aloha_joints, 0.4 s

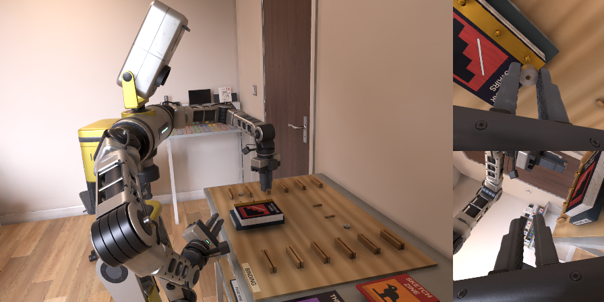R joints 59 68 -127 118 -137 -56 -129, 270 -113 148, 32 93 19, 57 -3 -82, 13. L joints 83 46 -93 105 -97 83 15, 430 183 127, 0 0 -100, 71 70 0, 20. Torso joints 465. Base. Camera 372 -983 604, -7 96 -27, 100 6 -5
[1.451, 0.797, -1.627, 1.841, -1.691, 1.457, 0.261, 0.18, 1.038, 1.190, -2.211, 2.052, -2.394, -0.973, -2.252, 0.12, 0.465, 0.000, 0.000, 0.000]

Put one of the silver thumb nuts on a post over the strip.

[1.441, 0.800, -1.630, 1.842, -1.703, 1.443, 0.263, 0.00, 1.038, 1.190, -2.211, 2.052, -2.394, -0.973, -2.252, 0.12, 0.465, 0.000, 0.000, 0.000]
